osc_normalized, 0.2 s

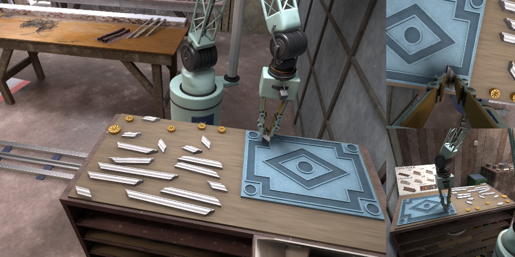R 541 127 87, 0 -2 -100, -42 -91 2, 24. Base. Camera 1277 -378 786, -74 21 -64, 26 96 1

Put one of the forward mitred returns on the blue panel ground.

[-0.004, 0.028, -0.044, -0.003, 0.004, -0.026, 0.83, 0.000, 0.000, 0.000]
